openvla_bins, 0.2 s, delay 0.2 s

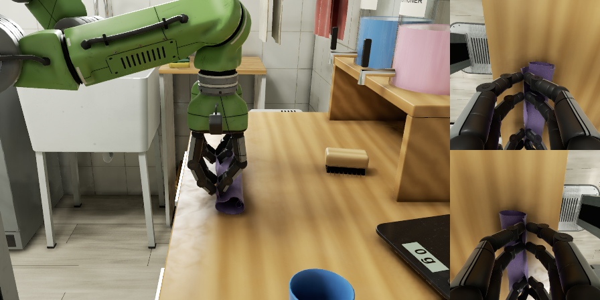R -12 50 677, -1 93 37, -100 0 -1, 0, tips 18 -6 148, 18 9 147, -18 7 148, -18 -8 148. L -16 4 799, -1 93 37, 100 1 1, 0, tips 18 4 148, 18 -10 147, -18 -7 147, -18 7 148. Base. Camera 338, 1 -93 -37

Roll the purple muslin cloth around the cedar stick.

123 128 128 128 128 128 102 128 119 128 128 138 129 128 137 129 128 116 129 123 127 128 128 128 128 102 128 138 128 128 119 128 128 119 128 128 138 128 128 128 128
